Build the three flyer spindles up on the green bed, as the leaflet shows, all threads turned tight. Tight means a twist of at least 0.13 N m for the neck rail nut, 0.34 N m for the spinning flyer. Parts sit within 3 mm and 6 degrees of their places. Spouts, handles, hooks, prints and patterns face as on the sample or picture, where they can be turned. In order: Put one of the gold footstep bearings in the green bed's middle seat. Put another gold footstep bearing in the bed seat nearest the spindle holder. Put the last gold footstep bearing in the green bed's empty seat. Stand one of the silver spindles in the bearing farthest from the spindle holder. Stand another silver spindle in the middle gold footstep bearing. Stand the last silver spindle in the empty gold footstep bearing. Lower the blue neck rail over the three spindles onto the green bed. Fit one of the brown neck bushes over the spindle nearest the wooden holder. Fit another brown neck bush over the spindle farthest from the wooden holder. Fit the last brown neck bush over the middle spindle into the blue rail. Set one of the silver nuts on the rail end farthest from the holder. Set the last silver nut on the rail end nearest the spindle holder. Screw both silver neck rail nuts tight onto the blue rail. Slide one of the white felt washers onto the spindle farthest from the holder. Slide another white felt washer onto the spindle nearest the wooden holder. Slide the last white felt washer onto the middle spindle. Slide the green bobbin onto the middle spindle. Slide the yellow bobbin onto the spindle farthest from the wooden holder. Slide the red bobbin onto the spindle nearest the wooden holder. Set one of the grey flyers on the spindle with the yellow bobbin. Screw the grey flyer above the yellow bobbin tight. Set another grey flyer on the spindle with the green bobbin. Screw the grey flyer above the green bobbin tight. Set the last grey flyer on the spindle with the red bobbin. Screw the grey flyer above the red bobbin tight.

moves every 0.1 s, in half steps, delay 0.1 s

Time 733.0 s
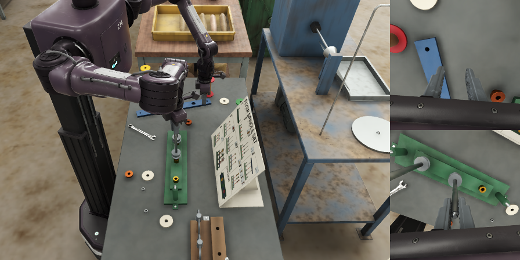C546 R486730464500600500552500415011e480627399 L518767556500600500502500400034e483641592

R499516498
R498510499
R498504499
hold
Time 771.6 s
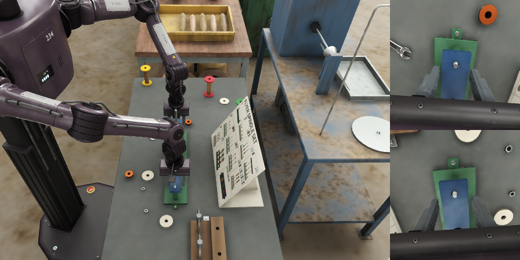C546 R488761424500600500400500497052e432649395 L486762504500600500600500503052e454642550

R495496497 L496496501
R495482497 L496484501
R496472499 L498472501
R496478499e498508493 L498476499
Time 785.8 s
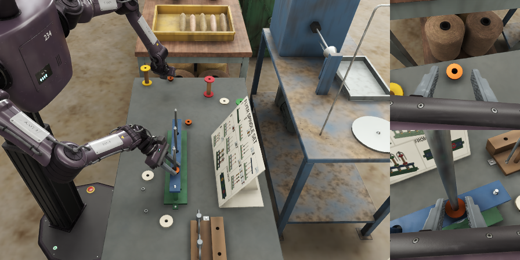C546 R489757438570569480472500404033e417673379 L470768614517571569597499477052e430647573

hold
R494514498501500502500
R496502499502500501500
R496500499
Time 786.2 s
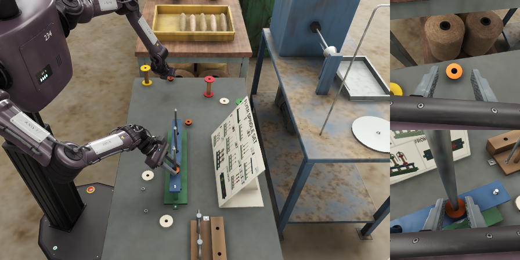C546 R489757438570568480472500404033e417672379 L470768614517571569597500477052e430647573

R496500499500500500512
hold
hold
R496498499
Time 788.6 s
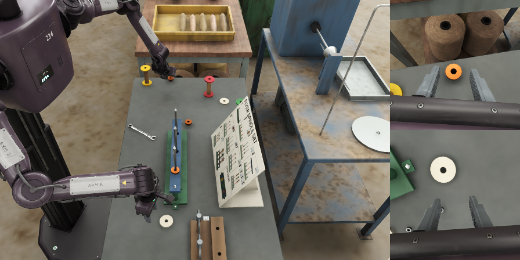C546 R468767392503600500472501404045e400677361 L471768614516571569597501477048e430647573

hold
hold
hold
L500506506
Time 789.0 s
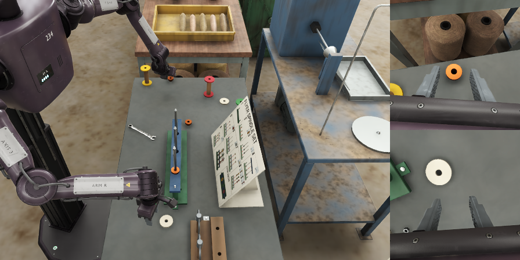C546 R468767391500600500472500404045e402677362 L470768614516571569597501477048e430647573

L502516515501500498500
L501528521
L501534521
L501530513
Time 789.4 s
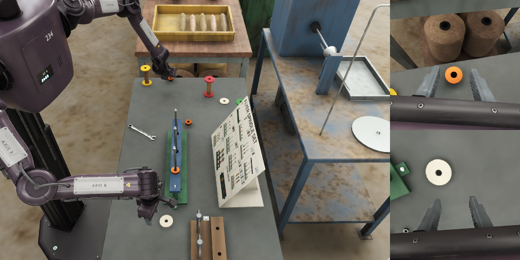C546 R468767391500600500472500404045e402677362 L471773618516571569597500477048e432652569

L499518504
R497500497 L496506499
L497500497
hold
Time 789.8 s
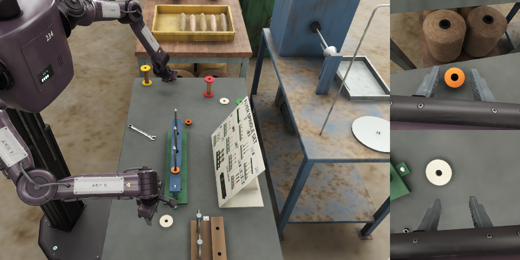C546 R468767391500600500472500404045e402677362 L471777619517571569597500477048e433655568

L498498499500500500460
R498498499 L498498499500500500460
L499498498500500500460
hold
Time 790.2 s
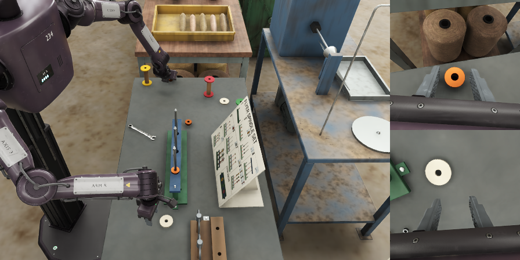C546 R468767391500600500472500404045e402677362 L471777619517571569597500477037e433655568

L498496499500500500463
hold
hold
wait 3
L497484497
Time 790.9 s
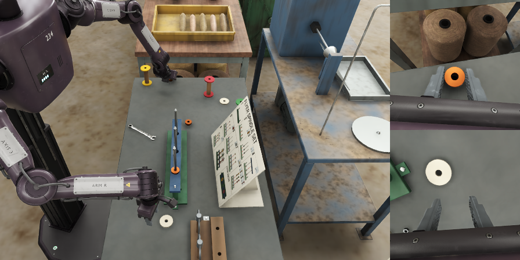C546 R468767391500600500472500404045e402677362 L472777619516571569597500477033e433655568

L497470495
L498460485502504499500
L494456467502508499500
L492464442500512500500
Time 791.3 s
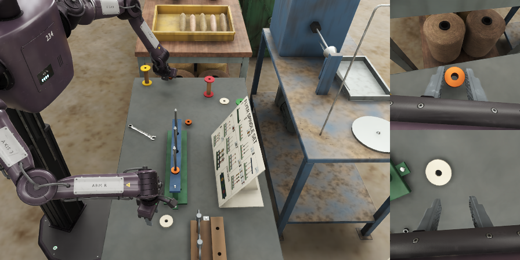C546 R468767391500600500472500404045e402677362 L471771617518570569597500475033e430648573

L492474419500518500500
L492478405500522500500
L492476397500524500500
L490476394500524500500
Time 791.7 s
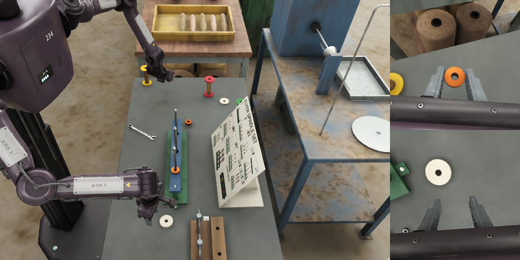C546 R468767391500600500472500404045e402677362 L470765599527571565592500461033e426643576

L490474396500522500500
L492474397501522498500e509496496
L494474397501524498500
L496472398500524500500
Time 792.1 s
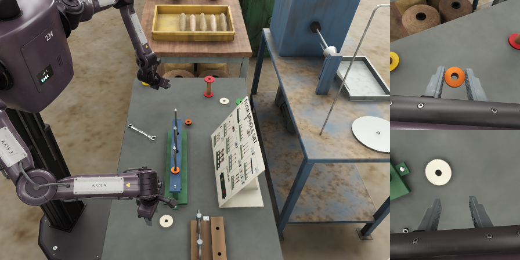C546 R468767391500600500472500404045e402677362 L468760576539570559584500446033e426641576

L496470398500522500500
L498466396500522500500
L500464399500524500500
L503460400500522500500
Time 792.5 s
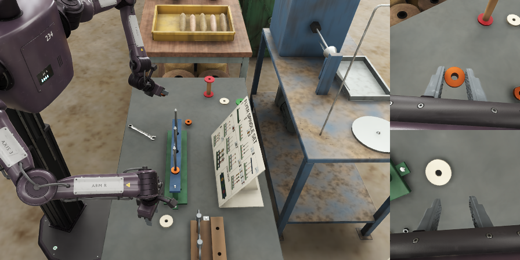C546 R468767391500600500472500404045e402677362 L468753553548571552573500432033e429643574

L506456406500520500500e518536480
L506462429500516500500e516536479
L506472452501510498500e506538483
L503478464502508499500e497546489
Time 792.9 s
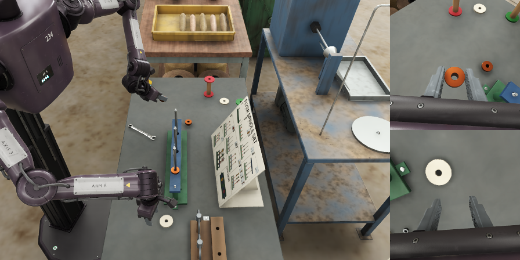C546 R468767391500600500472500404045e402677362 L469745535555571544563499422033e431650571

L504476462502510501500e487554488
L504476460500508500500e471562492
L505476464501506498500e456566495
L505476466501508498500e450558493
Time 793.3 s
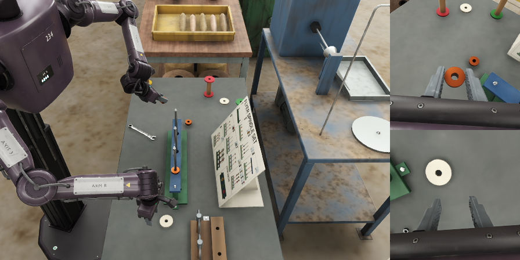C546 R468767391500600500472500404045e402677362 L470740527558571541558500418033e424662569

L505476466501508498500e452548494
L505476466501506498500e456540495
L506472462500506500500e463536492
L509460442500512500500e463544484
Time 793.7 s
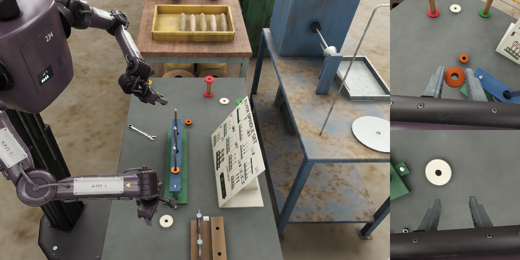C546 R468767391500600500472500404045e402677362 L472736520560571538553500415033e414672568

L512446421501518498500e466550472
L513440410501518498500e472562456
L513438410501518498500e479568437
L513444419501518498500
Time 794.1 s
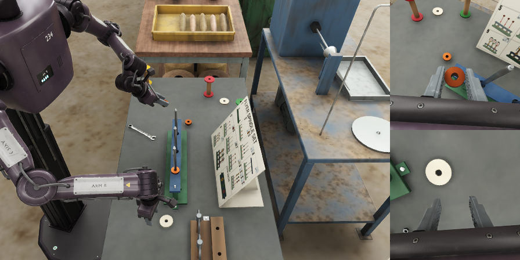C546 R468767391500600500472500404045e402677362 L474725503564571531543500410033e406685559

L512452431501516498500
L508462446500512500500
L504472460500510500500
L502482478
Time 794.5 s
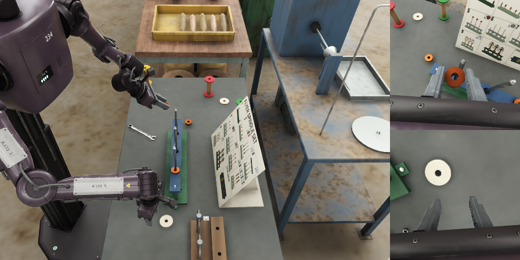C546 R468767390500600500472500404045e402677362 L477715489567571524534500406033e405693548

hold
hold
hold
hold
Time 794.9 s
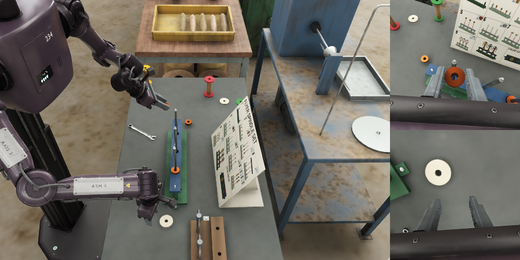C546 R468767391500600500472500404045e402677362 L477714487567570523532500405033e406694547

hold
L498500499
L498500501
L498500501
hold
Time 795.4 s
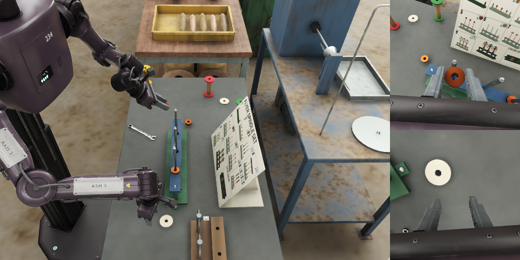C546 R468767391500600500472500404045e402677362 L477714487567570523532500405033e406693547

hold
L511498505
L526498511
L540500514498500501500
L545502518
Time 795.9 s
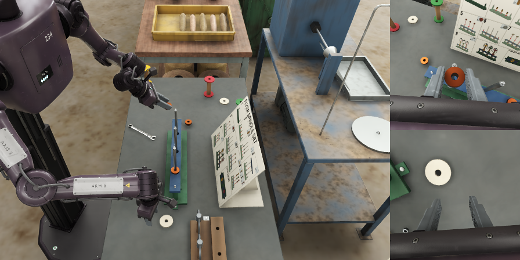C546 R468767391500600500472500404045e402677362 L481715489567570523532500405033e408693547

L532508512
L511516505
L499520502
L498520499
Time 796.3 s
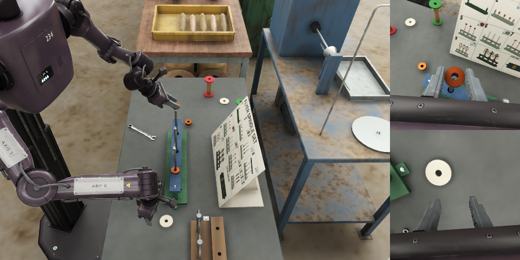C546 R468767391500600500472500404045e402677362 L487718491567571522532499405033e413689551

L498530499
L497540497
L498550499500502500500
L498556499
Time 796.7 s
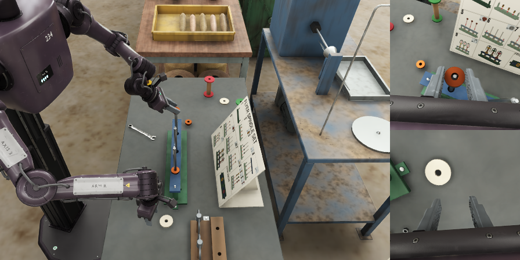C546 R468767391500600500472500404045e402677362 L487724490567571522532499405033e420684554

L498558501
L496560501499500502500
L496560501
L494564500
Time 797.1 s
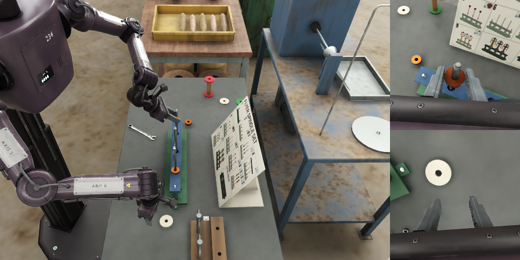C546 R468767391500600500472500404045e402677362 L488739491567571522532499405033e440666554

L494568500
L496558501
L496540501500500500500
L494528498
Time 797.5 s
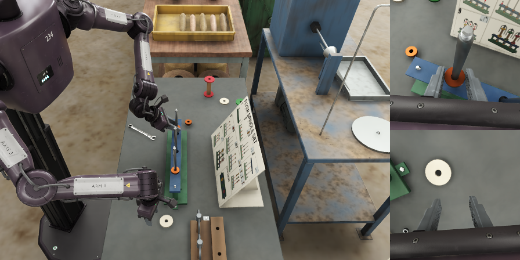C546 R468767391500600500472500404045e402677362 L488752491567571522532499405033e447662548

L492522498
L494518498
L494522498
L494524498
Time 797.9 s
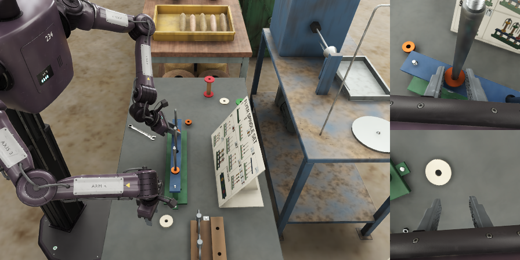C546 R468767391500600500472500404045e402677362 L487756491568570522532499405033e449662546

L492524498
L492524498
L492526498
hold
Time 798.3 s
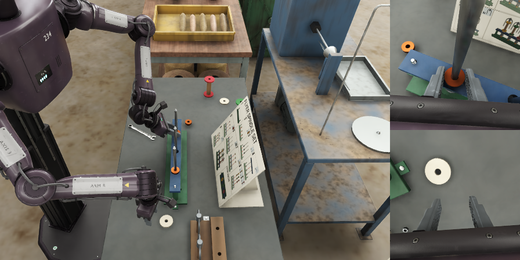C546 R467767391500600500472500404045e402677363 L487757491569568523532499405033e450662544

hold
L490530499
L490534499
hold
